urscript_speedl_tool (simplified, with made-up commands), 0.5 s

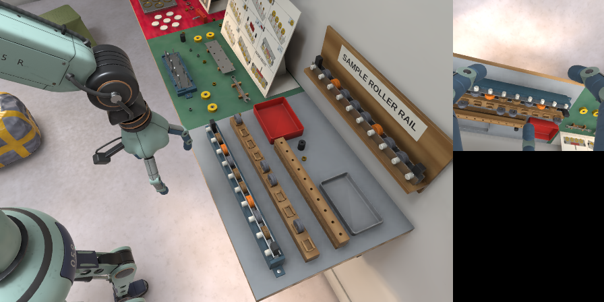R -166 557 375, 9 99 6, -12 -5 99, 110, tips 0 -65 147, 53 31 147, -53 31 147. Base. Camera 778, -4 81 58, 100 5 0

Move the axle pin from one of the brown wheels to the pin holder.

speedl(in_tool([-0.039, -0.034, 0.040, -0.10, -0.30, 0.65]), a=5)
rq_move(123)
set_thumb([0.000, 0.025, 0.000])
set_index([-0.030, -0.018, 0.000])
set_middle([0.030, -0.018, 0.000])
set_base([0.000, 0.000, 0.000])
